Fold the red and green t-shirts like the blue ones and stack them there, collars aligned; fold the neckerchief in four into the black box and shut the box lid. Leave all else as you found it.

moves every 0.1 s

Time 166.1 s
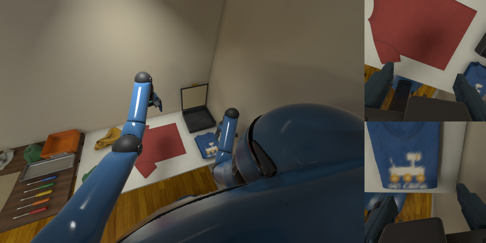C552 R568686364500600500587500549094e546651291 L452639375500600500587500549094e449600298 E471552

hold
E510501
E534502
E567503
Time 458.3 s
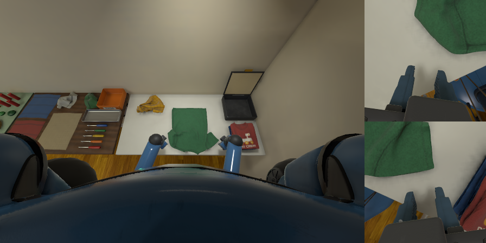C563 R572717317500597524576484563031e546648227 L461716318500597525575517436033e439648227 E500563

R511495508496511503500 L490495509496488497500
R512494510496513503500 L488494510496486497500
R513494512496515503500 L487494512496485497503
R511495510496513503500 L489495510496488498500
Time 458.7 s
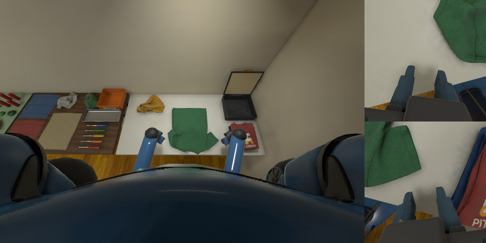C563 R577715321500598519587490549034e548649235 L456714322500598519587510451033e442649232 E500563

R507497506497508502500 L493497507497492499500
R503498503499504501500 L496499502499496499500
L499499500
R500499499
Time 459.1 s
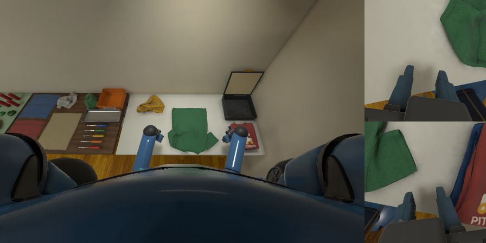C563 R578714322500599517591493542034e549650238 L454713323500599517590507457036e443649234 E500563

hold
hold
hold
hold
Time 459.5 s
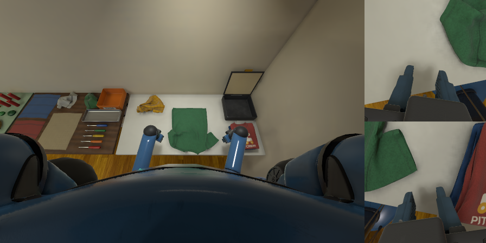C563 R579714322500599517591493542034e549650238 L454713323500599517590507457036e443649234 E500563

R499500499 L499500499 B501500500
R497500497 L498500497 B502498500
R496500496 L496500496 B504497500
R496500495 L495500494 B506496500
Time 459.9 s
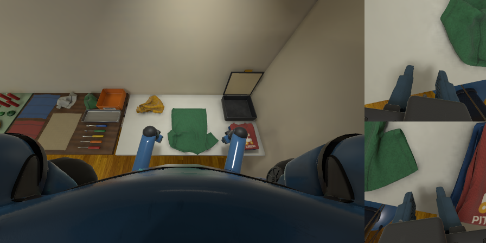C563 R577714321500599517591493542034e549650237 L453713322500599517590507457036e443649234 E500563

R495500494 L495500493 B507494499
R494500493 L494500492 B508493499
R493501491 L493499491 B510493500
R491500490 L491500489 B511492500
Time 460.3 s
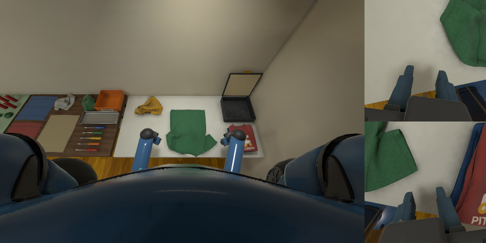C563 R574714317500599517591493542034e547649233 L450713318500599517590507457036e442649229 E500563

R490500489 L490500489 B511491499
R491500489 L490500489 B511491499
R491500488 L490500487 B512490500
R490499488500499500500 L490499487500499500500 B512490500
